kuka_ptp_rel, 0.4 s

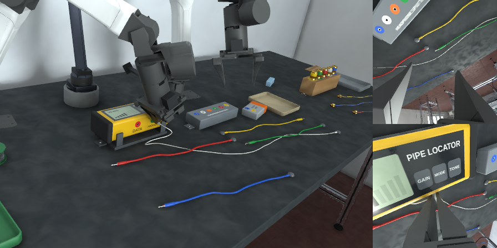R joints 50 28 87 47 73 44, 280 80 61, -3 41 -91, -13 90 41, 6. L joints 5 -15 112 63 93 -41, 320 314 151, 35 2 -94, 66 70 27, 75. Camera 915 -373 448, -67 59 -45, 59 79 15

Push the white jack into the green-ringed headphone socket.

R: PTP_REL {A1 0.20, A2 -0.12, A3 0.00, A4 0.03, A5 0.54, A6 0.07}
R: GRIP(22.6)
